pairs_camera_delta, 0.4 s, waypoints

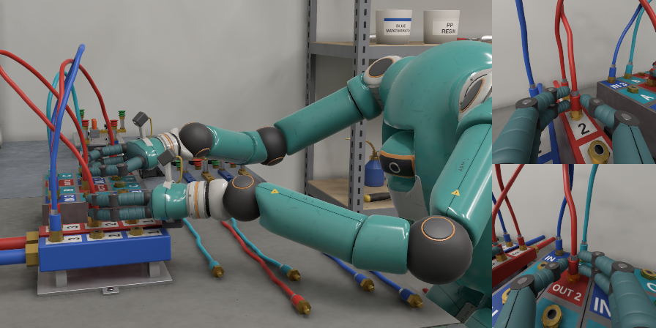R -289 9 1273, -79 25 -56, -61 -24 75, 13, tips 0 -16 144, 12 14 146, -12 14 146. L -234 64 1086, -99 5 10, 10 -10 99, 13, tips 0 17 144, 12 -14 146, -12 -12 146. Base. Camera 395, 0 -98 -20

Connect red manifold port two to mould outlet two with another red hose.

R: position x=+0 y=-1 z=+0 rotation rx=-0.1 ry=+0.0 rz=-0.1 grip=+10 thumb thumb_x=+0 thumb_y=-5 thumb_z=+2 index index_x=+0 index_y=+6 index_z=+1 middle middle_x=+0 middle_y=+5 middle_z=+1 | L: position x=+0 y=+0 z=+0 grip=+4 thumb thumb_x=+0 thumb_y=+1 thumb_z=+0 index index_x=+0 index_y=-3 index_z=+0 middle middle_x=+0 middle_y=-2 middle_z=+0 | base forward=+0 left=+0 turn_left=+0.0
